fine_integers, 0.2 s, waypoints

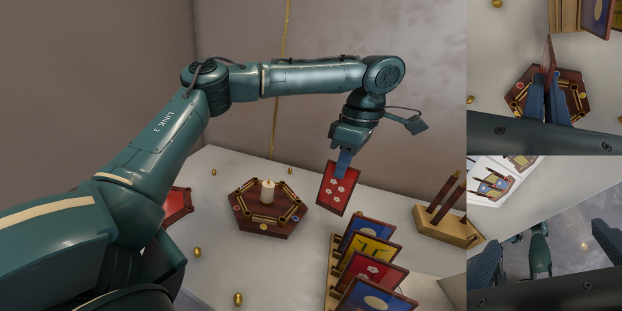R 341 -230 178, 0 0 -100, 0 -100 0, 110. L 517 132 193, 0 0 -100, -100 2 0, 4. Base. Head 45 29. Camera 93 64 431, 62 62 -49, 71 -71 0
34076,-23010,17840,31382,0,-64,11000,51733,13170,19253,-22008,22364,26,436,0,0,0,7843,5099

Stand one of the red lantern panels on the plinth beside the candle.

34091,-22999,17835,31377,0,-70,11000,52869,18402,19753,-19226,24794,18,0,-7,-4,-1,7843,5098
